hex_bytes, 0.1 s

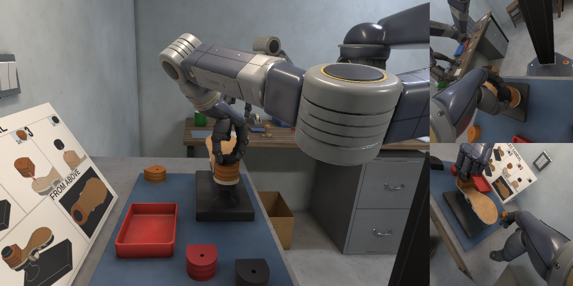R 74 173 841, 0 100 -1, -84 0 -54, 69, tips 15 5 125, 24 89 125, 6 89 125, -10 40 67, -21 39 60. L 38 216 579, 0 100 -1, -75 -1 -66, 31, tips 14 -24 124, 24 -70 125, 6 -70 125, -10 -40 63, -21 -39 57. Base. Camera 1252, 1 31 95, 100 -4 0

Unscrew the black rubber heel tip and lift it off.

80080080080080080047E8008008008008008008008008008008008008008008008038068007F2810562D397FF7ED7F38018097F380080A7F4800800800800800800800800800
